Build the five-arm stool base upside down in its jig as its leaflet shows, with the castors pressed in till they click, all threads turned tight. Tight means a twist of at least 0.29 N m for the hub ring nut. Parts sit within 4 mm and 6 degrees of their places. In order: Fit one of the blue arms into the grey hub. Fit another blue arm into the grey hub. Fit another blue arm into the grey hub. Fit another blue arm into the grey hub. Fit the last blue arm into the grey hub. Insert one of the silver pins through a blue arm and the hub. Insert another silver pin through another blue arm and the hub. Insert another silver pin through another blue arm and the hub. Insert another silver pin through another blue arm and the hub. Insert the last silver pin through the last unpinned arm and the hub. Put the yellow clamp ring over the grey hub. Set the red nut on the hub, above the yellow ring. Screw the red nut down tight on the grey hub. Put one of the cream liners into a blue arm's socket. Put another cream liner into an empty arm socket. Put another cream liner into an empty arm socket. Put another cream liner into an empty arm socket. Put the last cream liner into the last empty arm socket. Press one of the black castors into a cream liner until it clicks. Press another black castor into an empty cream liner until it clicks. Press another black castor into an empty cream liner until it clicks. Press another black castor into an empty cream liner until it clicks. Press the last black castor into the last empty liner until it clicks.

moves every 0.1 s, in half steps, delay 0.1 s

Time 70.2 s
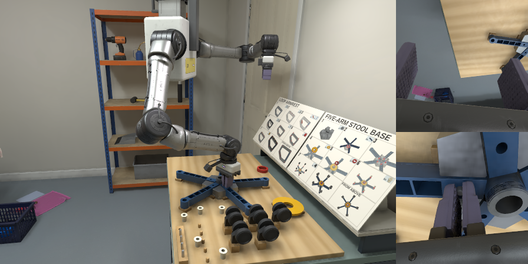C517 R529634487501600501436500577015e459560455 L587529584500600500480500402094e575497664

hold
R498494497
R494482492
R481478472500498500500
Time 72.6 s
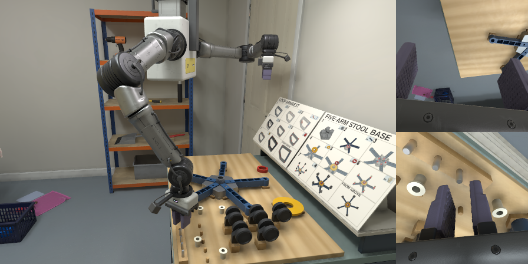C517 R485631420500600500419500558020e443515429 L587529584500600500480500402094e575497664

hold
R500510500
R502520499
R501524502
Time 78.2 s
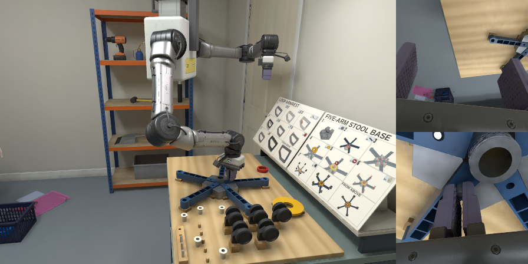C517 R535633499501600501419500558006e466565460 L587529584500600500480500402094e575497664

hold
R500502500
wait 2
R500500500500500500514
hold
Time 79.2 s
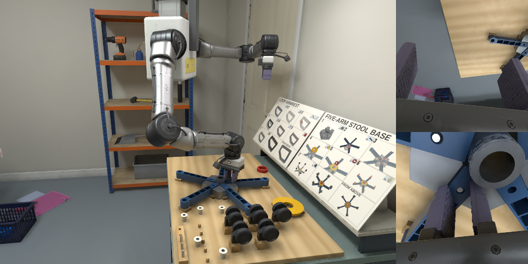C517 R535634500501600501419500558020e466565461 L587529584500600500480500402094e575497664

R500492500
R500480500
R494458492
R488436479
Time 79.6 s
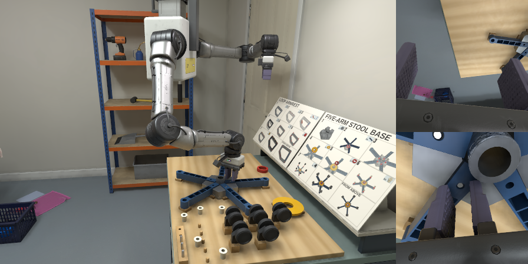C517 R534629499501600501419500558020e465563458 L587529584500600500480500402094e575497664

R475432456
R465444434
R454462418
R449478411
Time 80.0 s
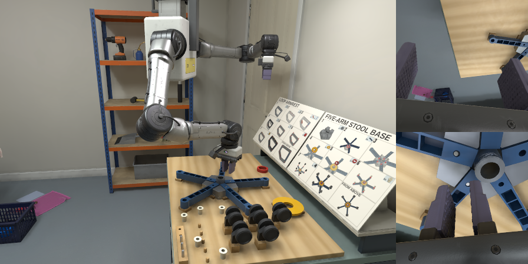C517 R527617486501600501419500558020e458551446 L587529584500600500480500402094e575497664

R448492409
R450502408
R449508407
R450510408
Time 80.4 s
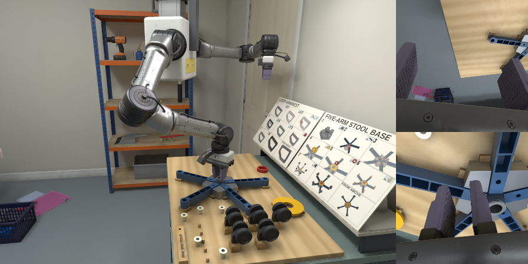C517 R516616466501600501419500558020e448534435 L587529584500600500480500402094e575497664

R448514409498500501500
R449518411
R448518409
R450518408
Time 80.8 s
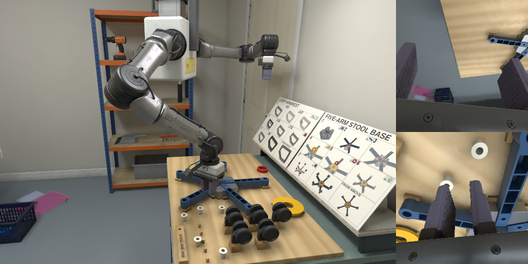C517 R505620446500600501419500558020e445520430 L587529584500600500480500402094e575497664

R450518408
R449520411
R449520411
R451522413
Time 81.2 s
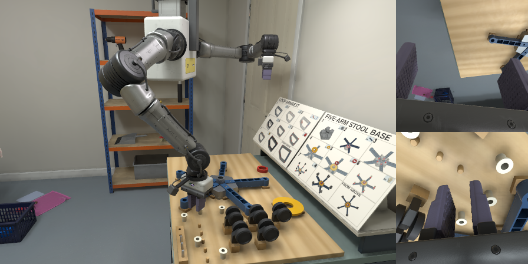C517 R494624427501600501419500558020e444513428 L587529584500600500480500402094e575497664

R456522421498500501500
R466520439
R479520461
R489522483
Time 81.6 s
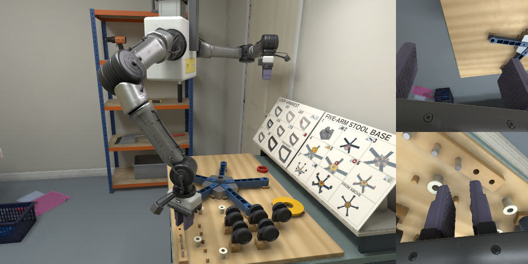C517 R486629413500600500419500558020e443515428 L587529584500600500480500402094e575497664

R498516497
R501508502
hold
hold
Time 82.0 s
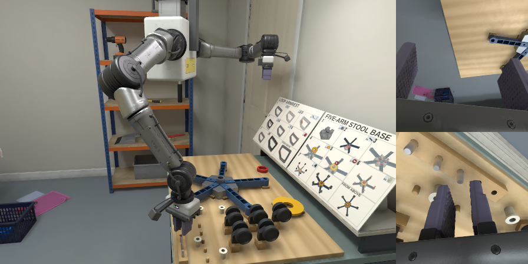C517 R486631412500600500419500558020e443517429 L587529584500600500480500402094e575497664

hold
R500510500
R500520500
R500524500e493532512
R500522500
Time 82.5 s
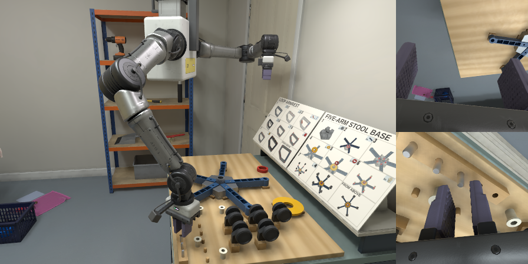C517 R486634413500600500419500558020e442521431 L587529584500600500480500402094e575497664

R500514500
hold
hold
hold
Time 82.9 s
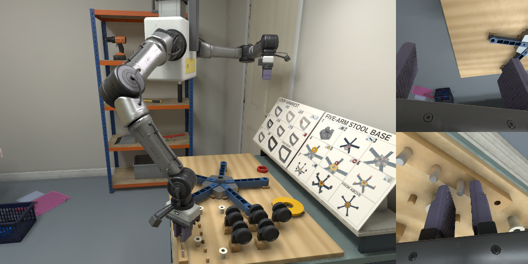C517 R486636412500600500419500558020e442524432 L587529584500600500480500402094e575497664

R501500502500500500480
hold
R500500500
hold
hold
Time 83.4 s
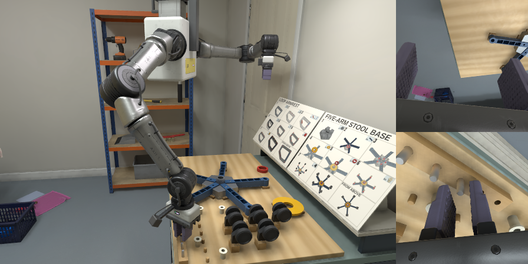C517 R486636412500600500419500558011e442524432 L587529584500600500480500402094e575497664

hold
hold
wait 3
R500496500
R500484500
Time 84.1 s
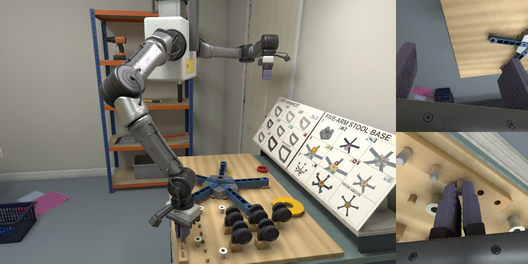C517 R486636413500600500419500558006e442523431 L587529584500600500480500402094e575497664

R500468500
R502444506
R507426517
R517422539
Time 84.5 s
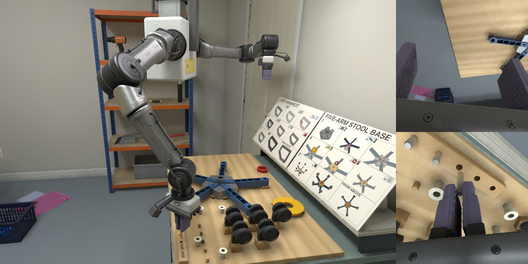C517 R487625414500600500419500558006e444510427 L587529584500600500480500402094e575497664

R527428561
R532446580
R535462590
R538476595
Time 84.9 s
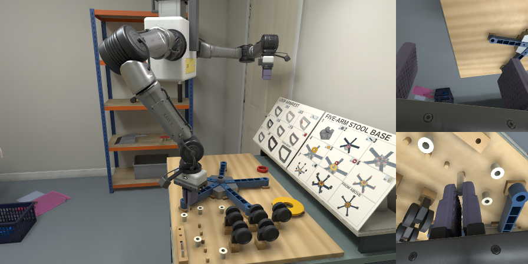C517 R493612430500600500419500558006e448498424 L587529584500600500480500402094e575497664

R541484596
R539490597
R539494597
R540500598
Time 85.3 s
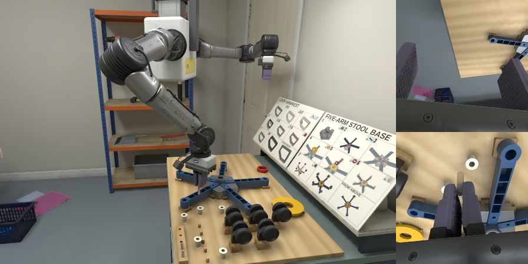C517 R502610451500600500419500558006e445510427 L587529584500600500480500402094e575497664

R540504598
R539506597
R539506597
R539508597
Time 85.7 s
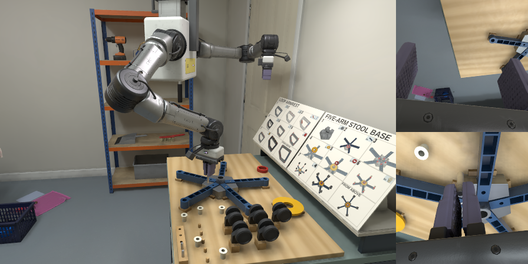C517 R510611472500600500419500558006e446532434 L587529584500600500480500402094e575497664

R539510597
R539514597
R539516597
R537522593
